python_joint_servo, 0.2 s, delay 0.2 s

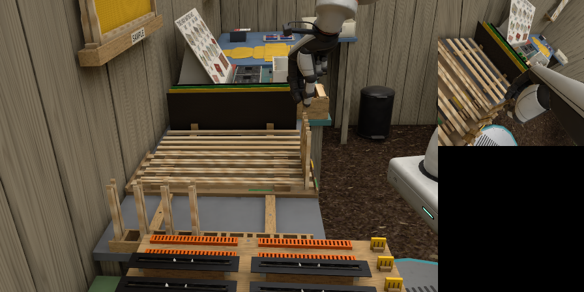R joints 9 -19 128 -60 78 65, 410 -173 187, -3 3 -100, 14 -99 -3, 16, tips 22 48 176, 33 80 176, 9 90 178, -15 61 79, -31 59 72. Torso joints 402. Base. Camera 703 847 537, -5 -91 -42, -100 8 -5
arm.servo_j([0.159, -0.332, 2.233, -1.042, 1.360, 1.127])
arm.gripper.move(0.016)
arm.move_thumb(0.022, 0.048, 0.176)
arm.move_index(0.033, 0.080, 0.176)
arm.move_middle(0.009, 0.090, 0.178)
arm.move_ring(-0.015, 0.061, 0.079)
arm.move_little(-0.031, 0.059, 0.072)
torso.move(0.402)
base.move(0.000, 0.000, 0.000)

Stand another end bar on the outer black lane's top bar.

arm.servo_j([0.154, -0.337, 2.256, -1.055, 1.354, 1.146])
arm.gripper.move(0.001)
arm.move_thumb(0.020, 0.059, 0.172)
arm.move_index(0.033, 0.081, 0.176)
arm.move_middle(0.008, 0.079, 0.174)
arm.move_little(-0.030, 0.059, 0.072)
